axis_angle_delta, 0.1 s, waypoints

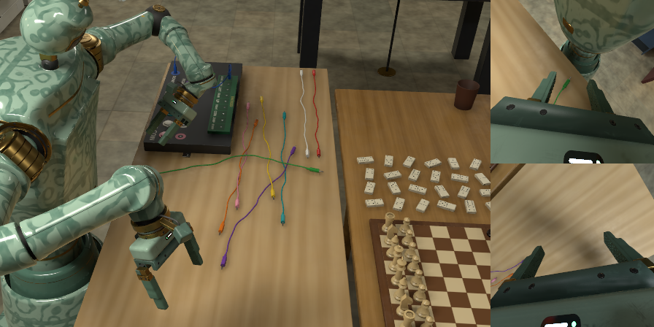R 484 -444 1002, 32 -13 -94, -39 -92 -1, 110. L 302 183 887, -56 -53 -64, -69 73 0, 57. Base. Camera 663 -1176 1840, -6 79 -60, 100 8 1

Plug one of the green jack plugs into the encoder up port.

right position: 0.0 0.1 0.0; rotation: 0.41 0.24 0.88 0.4
left position: -0.9 -1.8 -7.4; rotation: -0.32 0.42 -0.85 11.1
base: 0.0 0.0 0.0
